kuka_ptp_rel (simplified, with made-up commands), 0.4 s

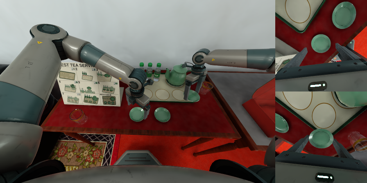R joints 103 53 -116 105 -81 88 18, 522 -376 86, -25 -14 -96, 51 -86 -1, 106. L joints 100 14 -109 125 -92 71 66, 414 1 74, 0 0 -100, -70 -71 0, 128. Torso joints 650. Base. Head 0 50. Camera 133 -2 591, 64 0 -77, 0 -100 0

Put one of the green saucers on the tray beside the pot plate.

R: PTP_REL {A1 -3.99, A2 -6.91, A3 1.38, A4 -9.32, A5 0.31, A6 -1.25, A7 -2.14}
R: GRIP(96.4)
L: PTP_REL {A1 0.04, A2 -0.11, A3 0.03, A4 0.04, A5 0.01, A6 0.04, A7 0.15}
